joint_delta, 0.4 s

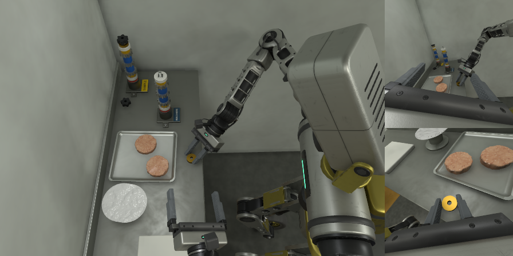R joints 73 72 -107 129 -148 25 42, 403 -166 18, 53 52 -67, 70 -72 0, 35. L joints 19 37 -7 132 -81 57 -54, 370 68 265, 25 -97 -7, -89 -20 -42, 110. Torso joints 375. Base. Camera 344 304 930, 6 -54 -84, -99 -11 0

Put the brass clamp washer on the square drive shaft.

R548519496522575517454490 L499500500501500500500500 B500500500
